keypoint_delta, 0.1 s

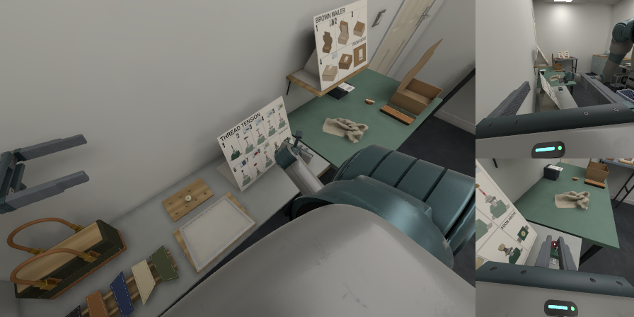R 309 692 581, 51 58 64, 78 0 -62, 16. L -356 341 262, 86 7 51, 51 -12 -85, 128. Camera 832, 0 80 60, 100 0 0

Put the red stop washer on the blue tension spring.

R529512524524500482497500500 L500500500500500500501500500
